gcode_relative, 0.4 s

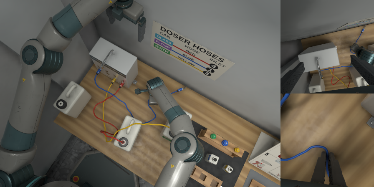R 677 33 813, -1 -1 -100, 83 55 -1, 9. L 753 241 1263, 0 0 -100, 0 -100 0, 128. Camera 422 -56 2000, 20 13 -97, 57 -82 0

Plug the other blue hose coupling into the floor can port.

T1 G91 G1 X59.6 Y-71.5 Z-0.5 A0.3 B0.3 C-10.9 S9.7
